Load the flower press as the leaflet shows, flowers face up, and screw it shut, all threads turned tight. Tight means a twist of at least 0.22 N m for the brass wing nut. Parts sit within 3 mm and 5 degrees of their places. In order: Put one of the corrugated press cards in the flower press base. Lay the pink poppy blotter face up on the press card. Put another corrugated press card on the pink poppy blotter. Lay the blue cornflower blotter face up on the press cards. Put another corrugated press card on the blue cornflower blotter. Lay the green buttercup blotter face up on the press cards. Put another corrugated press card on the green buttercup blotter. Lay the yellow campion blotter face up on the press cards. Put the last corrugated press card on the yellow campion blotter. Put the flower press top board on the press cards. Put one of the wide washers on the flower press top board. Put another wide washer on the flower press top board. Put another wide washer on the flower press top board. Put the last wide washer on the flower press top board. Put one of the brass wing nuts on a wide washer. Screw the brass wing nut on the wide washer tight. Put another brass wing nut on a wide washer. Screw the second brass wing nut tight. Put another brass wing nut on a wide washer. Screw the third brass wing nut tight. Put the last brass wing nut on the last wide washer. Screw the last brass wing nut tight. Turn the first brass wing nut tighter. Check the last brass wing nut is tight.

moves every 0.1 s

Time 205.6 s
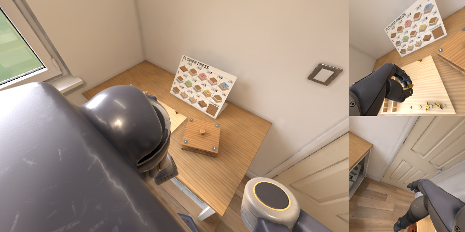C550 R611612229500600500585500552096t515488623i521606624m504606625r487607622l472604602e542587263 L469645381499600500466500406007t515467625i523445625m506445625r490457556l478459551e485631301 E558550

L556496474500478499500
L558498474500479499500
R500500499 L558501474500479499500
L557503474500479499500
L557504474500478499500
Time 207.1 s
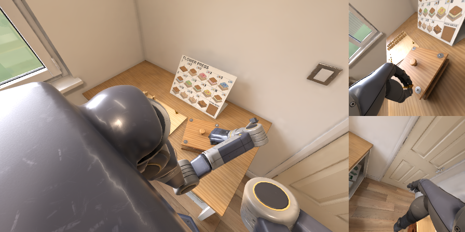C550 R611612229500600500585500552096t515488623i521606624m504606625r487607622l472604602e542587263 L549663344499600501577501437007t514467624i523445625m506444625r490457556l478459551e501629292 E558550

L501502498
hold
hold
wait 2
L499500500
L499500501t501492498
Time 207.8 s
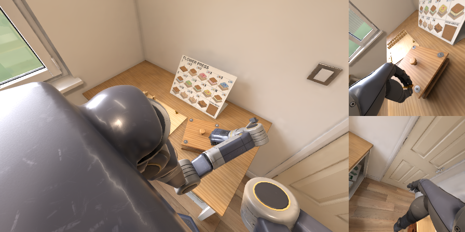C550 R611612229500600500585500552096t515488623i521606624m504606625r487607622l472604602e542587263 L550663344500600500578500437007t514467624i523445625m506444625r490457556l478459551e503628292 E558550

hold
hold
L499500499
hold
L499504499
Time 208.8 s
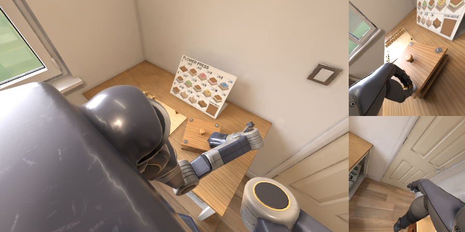C550 R611612229500600500585500552096t515488623i521606624m504606625r487607622l472604602e542587263 L549672345500600500578500437007t515467624i523445625m506444625r490457556l478459551e501629292 E558550

hold
hold
L499500500
L499502500
L499503500
L500503499
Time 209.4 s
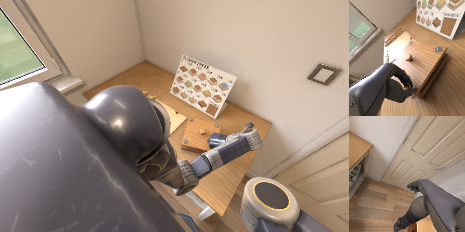C550 R611612229500600500585500552096t515488623i521606624m504606625r487607622l472604602e542587263 L550673345500600500578500437007t515467624i523445625m506444625r490457556l478459551e501629292 E558550

hold
hold
hold
Lt502492498i500503499m499505497
L499500499
L499501499
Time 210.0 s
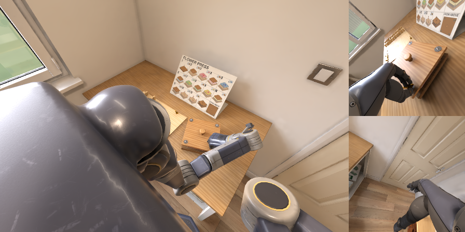C550 R611612229500600500585500552096t515488623i521606624m504606625r487607622l472604602e542587263 L550673345500600500578500437007t516467624i524445625m506445624r490457556l478459551e501629292 E558550

L499502499
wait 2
L499501500t500494498m500503499
Lt500498500i500501500m500501500
Lt500501500i500499500m500499500
Lt500502500i500497500m500498500
Lt500503500i500496500m500496500
hold
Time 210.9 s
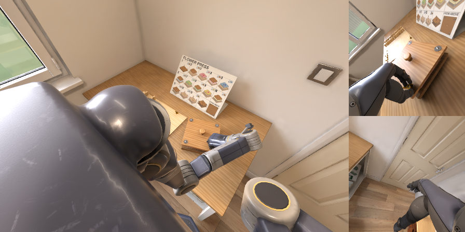C550 R611612229500600500585500552096t515488623i521606624m504606625r487607622l472604602e542587263 L550674345500600500578500437011t515470625i524443625m506443624r490457556l478459551e501629292 E558550

hold
Lt500499500i500496500m500497500r500502504l500500503
Lr500501504l500501503
Lt500498500m501497501r500502507l501502506
Ll500501504
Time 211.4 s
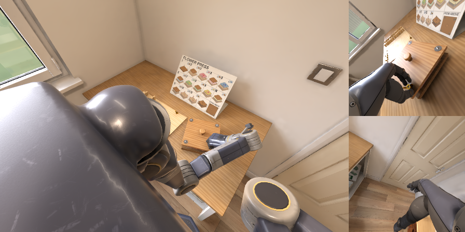C550 R611612229500600500585500552096t515488623i521606624m504606625r487607622l472604602e542587263 L550674345500600500578500437016t515470625i524438625m506439625r490459560l478460554e501629292 E558550

Lr500500503l500500503
Lr500500502l500500502
L499499499499500499500r500500502
L496496498493500491500
L493493497488503485500
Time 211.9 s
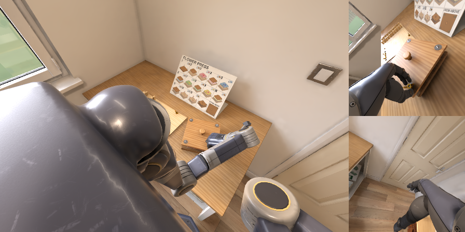C550 R611612229500600500585500552096t515488623i521606624m504606625r487607622l472604602e542587263 L549673344508599492577489437016t515469625i524438625m507438625r490459565l478460558e499630292 E558550

L495494499491522489500l501501501
L498497501496543496500r500500501
L500499502499552500500
L501500501501553500500
L501500501501553500500
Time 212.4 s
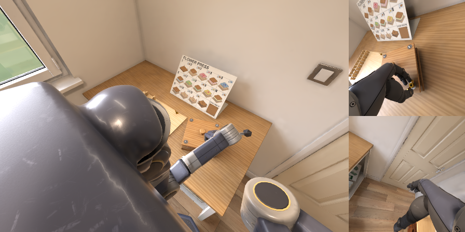C550 R611612229500600500585500552096t515488623i521606624m504606625r487607622l472604602e542587263 L548672345501598480505480402016t515469625i524438625m507438625r490459566l479461559e485633287 E558550

L501499501500553500500
L502499500500551500500
L502500500500549500500t498499499
L502500499500548500500
L502500499500548500500
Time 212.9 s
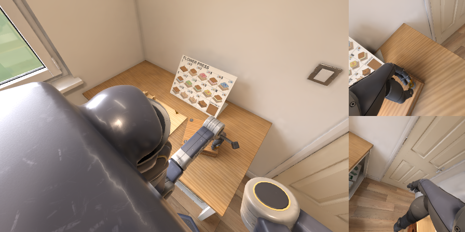C550 R611612229500600500585500552096t515488623i521606624m504606625r487607622l472604602e542587263 L549672345484598487423480439017t515469624i524437625m507438625r490459566l479461559e481633285 E558550

L501500498500549500500
L501499497500551499500i500501500
L501499497500552499500
L501500497500553500500
L501500496500554500500i500502500
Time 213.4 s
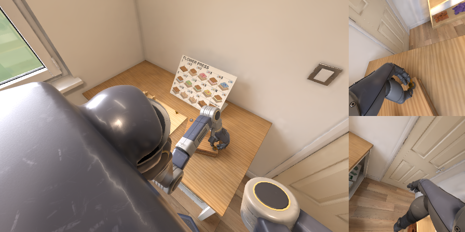C550 R611612229500600500585500552096t515488623i521606624m504606625r487607622l472604602e542587263 L550672345481598506407480530017t515469624i524437626m507438625r490459566l479461559e489632294 E558550

L500499496500554500500
L499499496500554500500
L498499496500546500500
L498495499500508500500t500499501
L499491501500468500500i500501499
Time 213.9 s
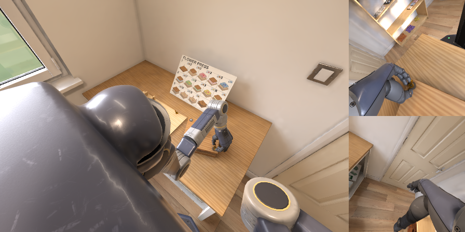C550 R611612229500600500585500552096t515488623i521606624m504606625r487607622l472604602e542587263 L550671345487598514436481575016t514469624i524438626m507438625r490459566l479461559e495628304 E558550

L499488501501450500500t501500500
L498487501501446500500
L498492502500446500500i500499501
L499497502500447500500
L499499501501448500500i500499500
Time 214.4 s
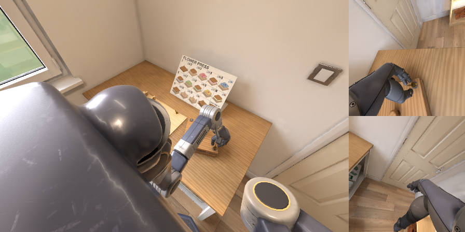C550 R611612229500600500585500552096t515488623i521606624m504606625r487607622l472604602e542587263 L550667346480598497403480485016t515469624i524438626m507438625r490459566l479461559e487632292 E558550

L498499500501449500500
L497499499500450499500
L497499499500451499500
L497499499500451500500
L498499498500451500500
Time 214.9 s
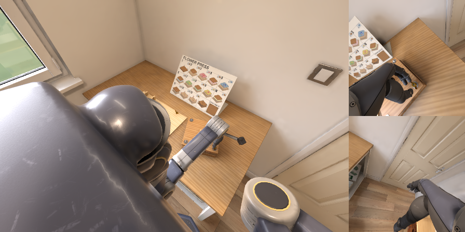C550 R611612229500600500585500552096t515488623i521606624m504606625r487607622l472604602e542587263 L549667345491598482455480413016t515469624i524438625m507438625r490459566l479461559e481633286 E558550

L498499498500449500500
L498500498500448500500
L498499497500447500500
L498499497500446500500
L499500497500446500500
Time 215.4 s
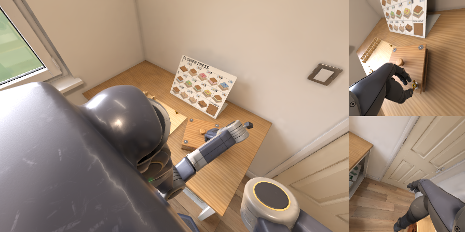C550 R611612229500600500585500552096t515488623i521606624m504606625r487607622l472604602e542587263 L548667344510598483550480416016t515469624i524438625m507438625r490459566l479461559e490632289 E558550

L499503497500451500500
L499508497500470500500
L499512499500493500500
L499511501499521500500
L499506502499543500500
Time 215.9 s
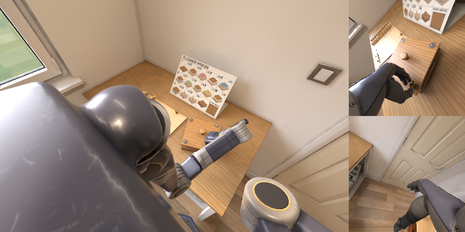C550 R611612229500600500585500552096t515488623i521606624m504606625r487607622l472604602e542587263 L548672344512598484561480423016t515469624i524438625m507438625r490459566l479461559e494631290 E558550

L500502501500552500500
L500500501501554500500
L501500501500554500500t498499500
L501500501500553499500t497499500
L501500501500551499500i500501500
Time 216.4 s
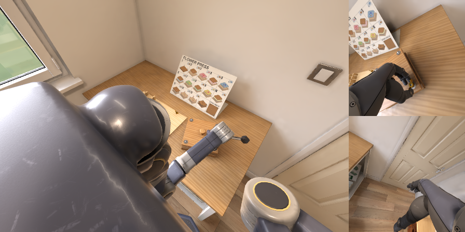C550 R611612229500600500585500552096t515488623i521606624m504606625r487607622l472604602e542587263 L549672345493598481467480408017t516469625i524437625m507438625r490459566l479461559e482633286 E558550

L501500500500549499500t497499500
L502499500500548499500
L502499499500548499500i500502500
L502499498500549500500t498499500
L502499498500551500500
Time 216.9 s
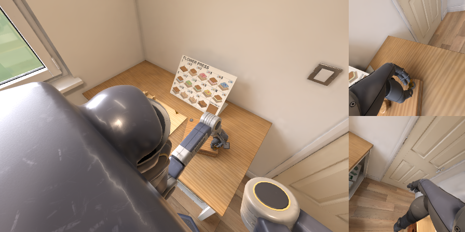C550 R611612229500600500585500552096t515488623i521606624m504606625r487607622l472604602e542587263 L550672346480598494407480471017t514469625i524437626m507438625r490459566l479461559e483633287 E558550

L501500497500553499500
L501500497500554499500t500499500i500502500
L500499496500554500500t501499499
L500499496500554500500
L499499496500554500500i500502499
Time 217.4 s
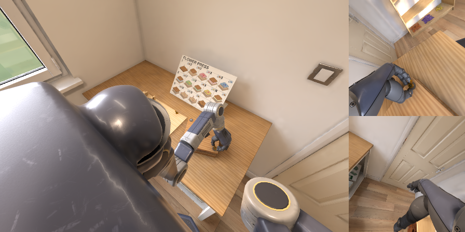C550 R611612229500600500585500552096t515488623i521606624m504606625r487607622l472604602e542587263 L551672345485598513427480565016t514468624i524438626m507438625r490459566l479461559e493630300 E558550

L498499497500550500500t501500500
L498499498500531500500
hold
hold
hold
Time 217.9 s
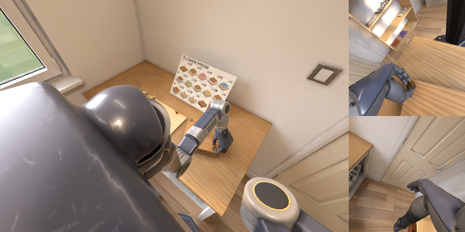C550 R611612229500600500585500552096t515488623i521606624m504606625r487607622l472604602e542587263 L550672345491598517456481588015t515468624i524438625m507438625r490459566l479461559e496627306 E558550

hold
hold
L500496501501477500500
L500491502501454500500
L499488501500447499500i500501500
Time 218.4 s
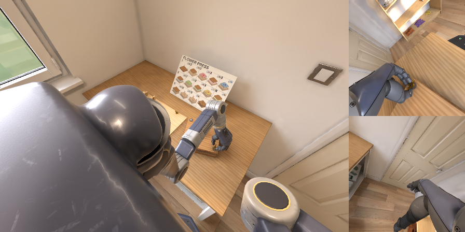C550 R611612229500600500585500552096t515488623i521606624m504606625r487607622l472604602e542587263 L550671345485598514429480568015t515468624i524439625m507438625r490459566l479461559e494629302 E558550

L498488501500447499500i500499500
L498492502500447500500
L499496502500447501500
L499498501500448500500i500499500
L498499500501448500500
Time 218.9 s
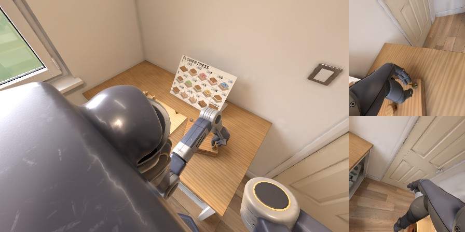C550 R611612229500600500585500552096t515488623i521606624m504606625r487607622l472604602e542587263 L549667346481598493408480467015t515468624i524438625m507438625r490459566l479461559e485633290 E558550

L497499499501450500500
L497499498500452500500
L497500498500451500500
L498500499500450500500
L498499498500449500500
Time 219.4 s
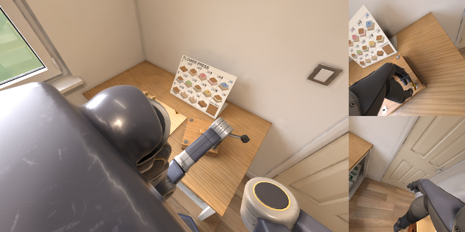C550 R611612229500600500585500552096t515488623i521606624m504606625r487607622l472604602e542587263 L549667345494598481473480406016t515468624i524438625m507438625r490459566l479461559e482633286 E558550

L498499498500448500500
L498499498500447500500
L498499497500447500500
L499500497500447500500
L499503497500450500500
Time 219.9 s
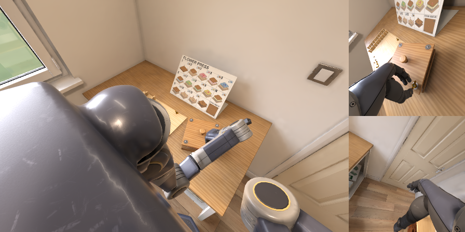C550 R611612229500600500585500552096t515488623i521606624m504606625r487607622l472604602e542587263 L549667344513598485565480427016t515468624i524438625m507438625r490459566l479461559e493631290 E558550

L499508497500469500500
L499512499500493500500
L499511500500521500500
L500506501500544500500
L500502502500553500500
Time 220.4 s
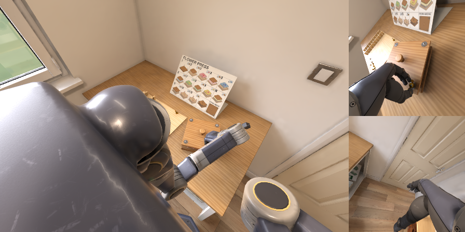C550 R611612229500600500585500552096t515488623i521606624m504606625r487607622l472604602e542587263 L549672344508598482544480412016t515468624i524438625m507438625r490459566l479461559e491632289 E558550

L500500502500553500500
L501500501500553500500t499500500
L501500501500553499500
L501500501500551499500
L501499500500549499500t498499500
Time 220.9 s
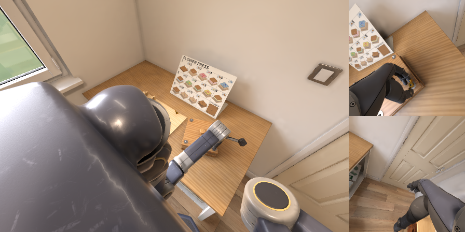C550 R611612229500600500585500552096t515488623i521606624m504606625r487607622l472604602e542587263 L549673345490598483451480415017t516469625i524437625m507438625r490459566l479461559e481633285 E558550

L502499499500548499500
L502500499500548500500t498499500
L502500499500549500500t498499500i500502500
L501499498500551499500
L501499497500553499500
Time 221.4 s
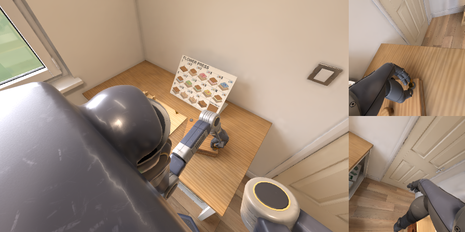C550 R611612229500600500585500552096t515488623i521606624m504606625r487607622l472604602e542587263 L550672346481598496404480481017t514469625i524437626m507438625r490459566l479461559e485633289 E558550

L501500497501554500500i500502500
L501500496501554500500t500499499
L500499496500554500500
L499499496500554500500
L498499497500546500500
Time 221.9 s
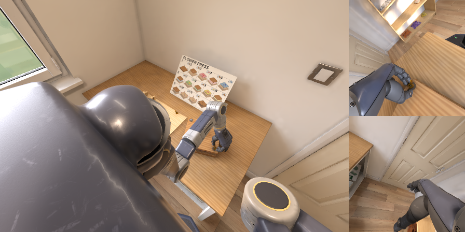C550 R611612229500600500585500552096t515488623i521606624m504606625r487607622l472604602e542587263 L551672345488598516440480578016t514469624i523438626m507438625r490459566l479461559e494629302 E558550

L499495499500508500500t501499500
L499491501500468500500t501500500
L498488501500450500500
L498488501500446500500i500499500
L499492502501446500500
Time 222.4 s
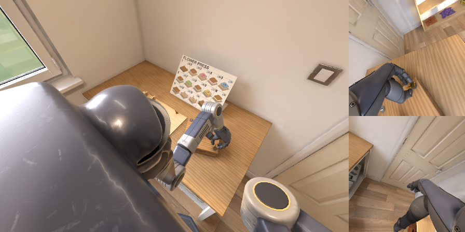C550 R611612229500600500585500552096t515488623i521606624m504606625r487607622l472604602e542587263 L550668345481598505405480524015t515468624i524438626m507438625r490459566l479461559e491631297 E558550

L499496502501447500500
L498499501500448500500
L498499500500448500500
L498499499500450500500
L497499499500452500500
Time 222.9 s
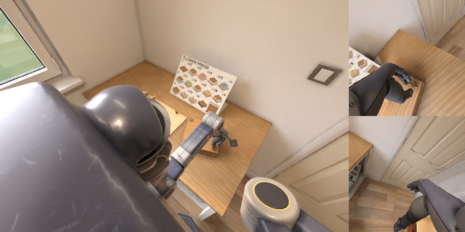C550 R611612229500600500585500552096t515488623i521606624m504606625r487607622l472604602e542587263 L549667345485598487427480435016t515468624i524438626m507438625r490459566l479461559e482633287 E558550

L497499499501451500500
L498499498501450500500
L498500498500449500500
L498500498500448500500
L498499498500447500500
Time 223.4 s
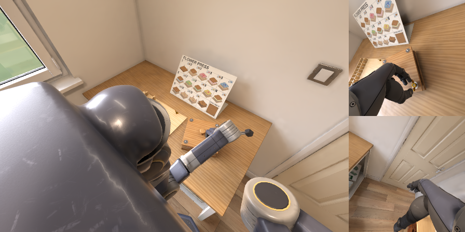C550 R611612229500600500585500552096t515488623i521606624m504606625r487607622l472604602e542587263 L548667345502598480512480403016t515468624i524438626m507438625r490459566l479461559e485633287 E558550

L498499497500447500500
L498500497500447500500
L499502497501450500500
L500508497500469500500
L500512498500490500500
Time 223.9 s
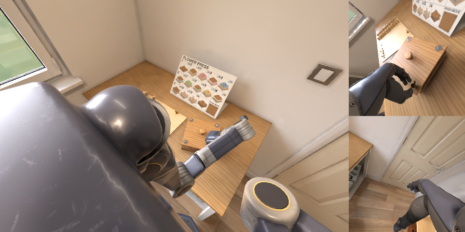C550 R611612229500600500585500552096t515488623i521606624m504606625r487607622l472604602e542587263 L548670344515598488577481440016t515468624i524438626m507438625r490459566l479461559e497630291 E558550

L499509499
hold
hold
hold
L500501501500522500500
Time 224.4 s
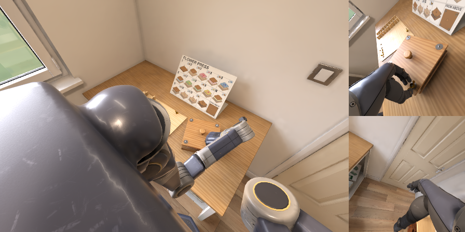C550 R611612229500600500585500552096t515488623i521606624m504606625r487607622l472604602e542587263 L549672344515598487574480436016t515468624i524438626m507438625r490459566l479461559e497630291 E558550

L500503502500545500500
L499502502500553500500
L499500501500554499500
L500500501500554499500
L501500501500553500500
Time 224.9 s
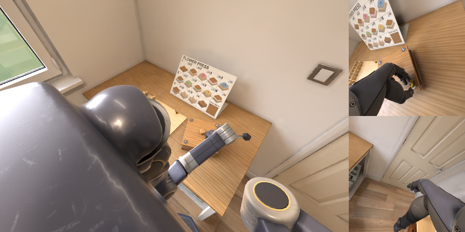C550 R611612229500600500585500552096t515488623i521606624m504606625r487607622l472604602e542587263 L549673345497598480485480403017t517469624i524437626m507438625r490459566l479461559e483633286 E558550

L501500501500550500500t498499501
L501500500500549499500t497499500i500502499
L502500499500548499500t497499500
L502499499500548500500
L502499499500549500500
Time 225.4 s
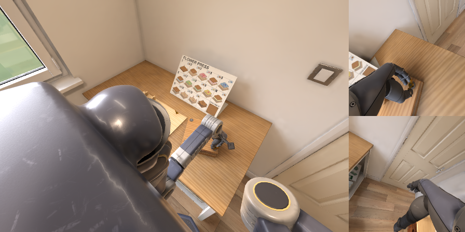C550 R611612229500600500585500552096t515488623i521606624m504606625r487607622l472604602e542587263 L549673346482598490414480454017t514469625i524437625m507438625r490459566l479461559e482633286 E558550

L501499498500551499500
L501499497500552499500i500502500
L501499497500553500500i500503500
L501499496500554500500t500499500
L500499496500554500500
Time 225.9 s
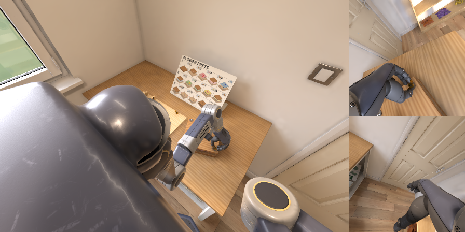C550 R611612229500600500585500552096t515488623i521606624m504606625r487607622l472604602e542587263 L550673345482598508410480539016t514469625i524438626m507438625r490459566l479461559e491631297 E558550

L499499496500554500500i500502499e520490524
L498499497500547500500t501500500
L499495499500509500500
L499491501500468500500
L498488501500449500500
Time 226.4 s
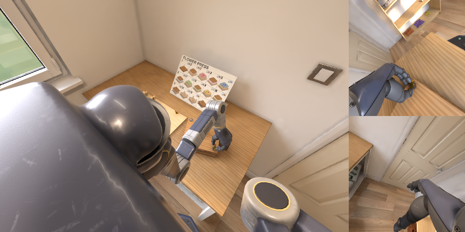C550 R611612229500600500585500552096t515488623i521606624m504606625r487607622l472604602e542587263 L550670345484598512423480561015t515469625i524439625m507438625r490459566l479461559e495629301 E558550

L498487501501446500500i500499500
L499492502501447500500
L499497502500447500500
L498499501500447500500
L497499500501448500500
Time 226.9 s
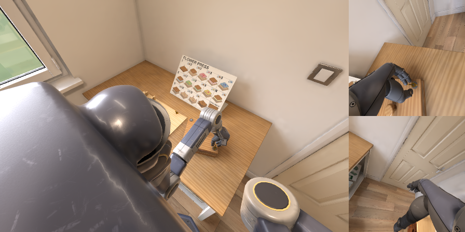C550 R611612229500600500585500552096t515488623i521606624m504606625r487607622l472604602e542587263 L549668346481598493408480466016t515469625i524438625m507438625r490459566l479461559e486633289 E558550

L497499499501450500500
L498499499500452499500
L498499499500452499500
L497500498500451500500
L497500498500449500500
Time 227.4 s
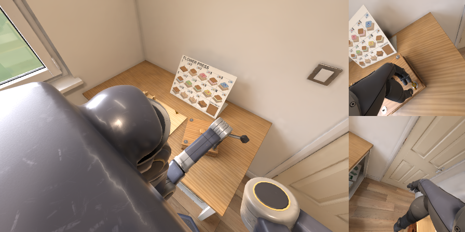C550 R611612229500600500585500552096t515488623i521606624m504606625r487607622l472604602e542587263 L548668345495598481473480406016t515469625i524438625m507438625r490459566l479461559e482633285 E558550

L498499498500447500500
L498499497500447500500
L498499497500447500500
L499500497500446500500
L500502497500450501500
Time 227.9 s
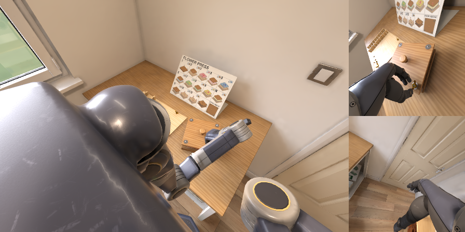C550 R611612229500600500585500552096t515488623i521606624m504606625r487607622l472604602e542587263 L549668344513598485565480427016t515469625i524438625m507438625r490459566l479461559e494631289 E558550

L500508498500469501500
L499513499500493500500
L499511500500522499500
L499506501500544500500
L499502502500552500500
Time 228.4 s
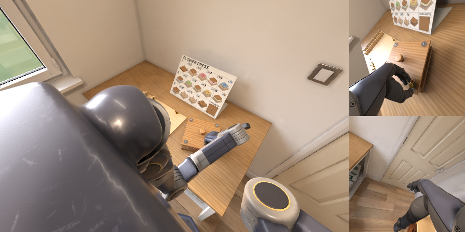C550 R611612229500600500585500552096t515488623i521606624m504606625r487607622l472604602e542587263 L549673344508598483544481412017t516469625i524438625m507438625r490459566l479461559e492632289 E558550

L500500502499553500500
L501500501500553500500
L501500501500553499500
L501500500500552499500i500500501
L501499500500549499500t498499499
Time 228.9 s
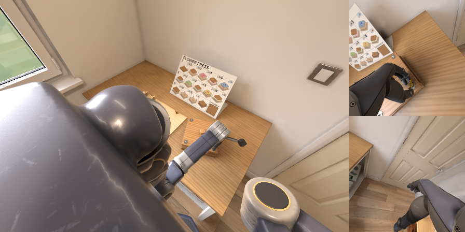C550 R611612229500600500585500552096t515488623i521606624m504606625r487607622l472604602e542587263 L549673345490598483450480416017t516469625i524437626m507438625r490459566l479461559e481633285 E558550

L502499500500548499500
L502500499500548500500t498499499
L502500498500549500500
L502499498500551500500t498498500i500502499
L501499497500553499500
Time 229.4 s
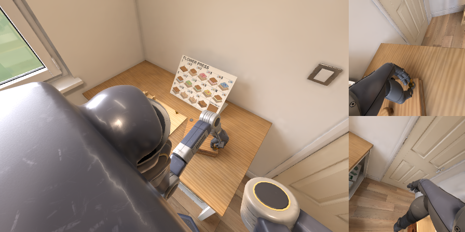C550 R611612229500600500585500552096t515488623i521606624m504606625r487607622l472604602e542587263 L550673346480598498403480490017t514469624i524437626m507438625r490459566l479461559e485633289 E558550

L501499497500554499500
L501499496500554500500t500499500i500502499
L500499496500554500500
L499499496500554500500t501499500
L498499497500550500500
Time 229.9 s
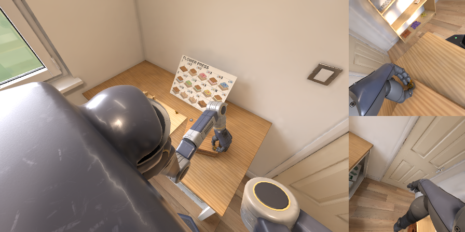C550 R611612229500600500585500552096t515488623i521606624m504606625r487607622l472604602e542587263 L550673345488598516441480578016t514468624i523438625m507438625r490459566l479461559e495629302 E558550

L499499498500530500500
L499499499500510500500
hold
hold
L499499499t501500500i501502500
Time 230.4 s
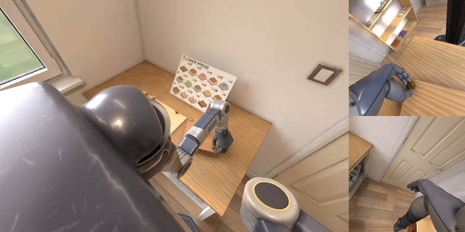C550 R611612229500600500585500552096t515488623i521606624m504606625r487607622l472604602e542587263 L551673345491598517456480588015t515468624i524437625m507438625r490459566l479461559e497627305 E558550

L499498499500496500500t500501500
L499495500500477500500
L499492500501457500500
L498488501501449500500
L498487501500447499500i499500500
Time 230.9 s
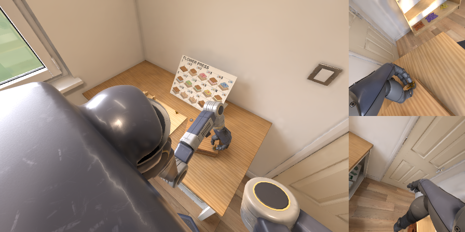C550 R611612229500600500585500552096t515488623i521606624m504606625r487607622l472604602e542587263 L550669345482598509412480544016t515469624i525439625m507438625r490459566l479461559e493630299 E558550

L499492502500446499500i499499500
L499497501500447500500
L498499501500448501500i500499500
L497499500500449500500
L497499499501450500500
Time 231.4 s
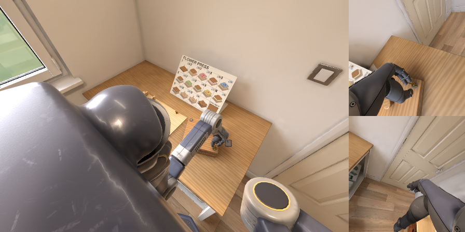C550 R611612229500600500585500552096t515488623i521606624m504606625r487607622l472604602e542587263 L549668345483598490416480450016t515469624i524438625m507438625r490459566l479461559e483633287 E558550

L498499499501451500500
L498499499500451500500
L497500498500451500500
L498500498500450500500
L498499498500448500500
